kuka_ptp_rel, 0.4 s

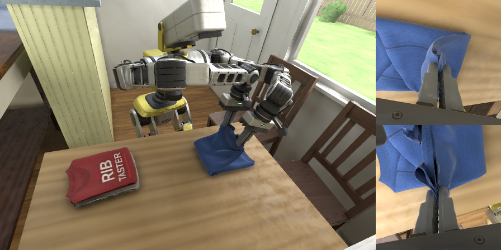R joints 115 -4 -100 88 -65 90 -78, 349 67 913, -1 -17 -99, -25 -95 17, 4. L joints 93 28 -81 87 108 -86 -133, 457 38 911, -12 -35 -93, -22 -90 37, 4. Torso joints 283. Base. Camera 749 -436 1395, -61 47 -64, 55 83 9

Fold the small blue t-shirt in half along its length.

R: PTP_REL {A1 -1.36, A2 -3.01, A3 -1.35, A4 -3.48, A5 -0.68, A6 -1.03, A7 -0.78}
R: GRIP(0.0)
L: PTP_REL {A1 -1.96, A2 2.52, A3 0.00, A4 0.39, A5 -0.20, A6 0.77, A7 -2.58}
L: GRIP(0.0)
SET_torso({t1 -1.1})
